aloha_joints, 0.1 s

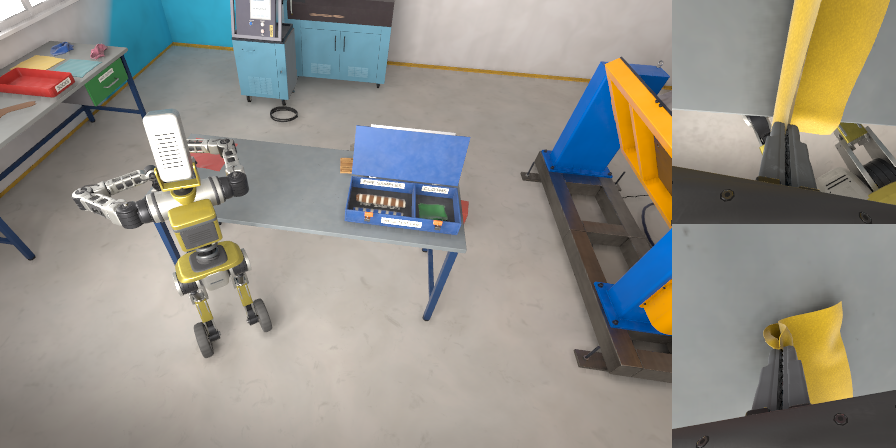R joints 88 11 -93 69 -89 102 95, 480 -70 52, -16 -22 -96, -57 -77 28, 2. L joints 80 39 -86 124 -87 81 47, 302 62 52, -17 -22 -96, -58 -77 28, 2. Torso joints 330. Base. Camera -1260 -12 1386, 60 -33 -73, -46 -89 2
[1.393, 0.677, -1.497, 2.165, -1.516, 1.410, 0.826, 0.02, 1.539, 0.187, -1.632, 1.201, -1.552, 1.776, 1.657, 0.02, 0.330, 0.000, 0.000, 0.000]

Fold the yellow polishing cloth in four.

[1.345, 0.739, -1.499, 2.124, -1.508, 1.377, 0.712, 0.00, 1.512, 0.078, -1.658, 1.024, -1.565, 1.785, 1.590, 0.01, 0.330, 0.000, 0.000, 0.000]
